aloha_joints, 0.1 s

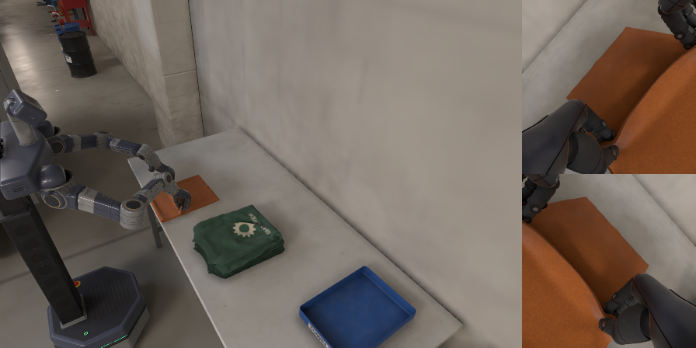R joints 39 78 -100 84 62 -57 40, 553 -145 31, -17 -4 -98, 95 24 -18, 0, tips 16 40 124, 22 53 126, 3 48 126, -12 47 121, -28 49 109. L joints 27 66 -87 81 48 -69 43, 552 67 31, -17 4 -98, -96 24 18, 0, tips 15 -38 123, 22 -50 125, 6 -49 126, -12 -47 121, -28 -49 110. Torso joints 551. Base. Camera 215 -1534 1231, 41 70 -59, 86 -51 -1
[0.473, 1.160, -1.512, 1.418, 0.842, -1.203, 0.754, 0.00, 0.015, -0.038, 0.123, 0.022, -0.050, 0.125, 0.006, -0.049, 0.126, -0.012, -0.047, 0.121, -0.028, -0.049, 0.110, 0.678, 1.358, -1.750, 1.471, 1.074, -0.994, 0.700, 0.00, 0.016, 0.040, 0.124, 0.022, 0.053, 0.126, 0.003, 0.048, 0.126, -0.012, 0.047, 0.121, -0.028, 0.049, 0.109, 0.551, 0.000, 0.000, 0.000]

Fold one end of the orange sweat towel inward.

[0.475, 1.158, -1.513, 1.418, 0.842, -1.201, 0.753, 0.00, 0.019, -0.067, 0.108, 0.018, -0.028, 0.115, 0.005, -0.038, 0.120, -0.012, -0.047, 0.121, -0.028, -0.049, 0.110, 0.680, 1.356, -1.751, 1.470, 1.073, -0.993, 0.697, 0.00, 0.017, 0.058, 0.118, 0.020, 0.038, 0.120, 0.005, 0.041, 0.123, -0.012, 0.047, 0.122, -0.028, 0.049, 0.109, 0.551, 0.000, 0.000, 0.000]
